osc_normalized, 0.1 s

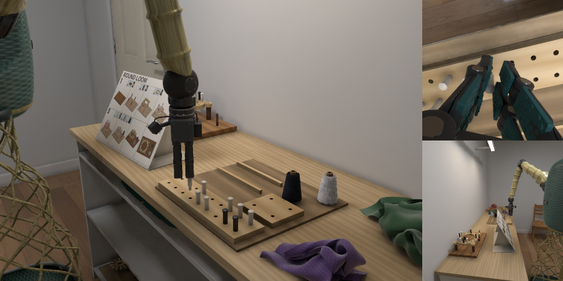R 402 -627 108, 0 1 -100, 52 85 1, 13. Base. Camera -97 -1460 521, 55 77 -33, 81 -58 -1

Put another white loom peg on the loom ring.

[0.001, 0.005, 0.145, 0.000, 0.000, 0.000, 0.87, 0.000, 0.000, 0.000]
